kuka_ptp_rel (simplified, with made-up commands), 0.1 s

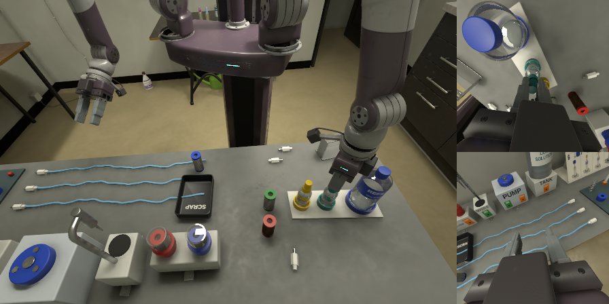R joints 33 16 56 106 -42 -55 2, 457 -297 201, 83 12 -54, 14 -99 0, 47. L joints 40 32 38 86 1 23 34, 362 439 121, 2 1 -100, 97 -26 2, 17. Torso joints 798. Base. Camera 730 337 596, -58 -32 -75, -41 91 -7

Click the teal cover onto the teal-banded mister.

L: PTP_REL {A1 -0.02, A2 -0.03, A3 -0.04, A4 0.00, A5 -0.01, A6 0.08, A7 0.03}
L: GRIP(0.0)
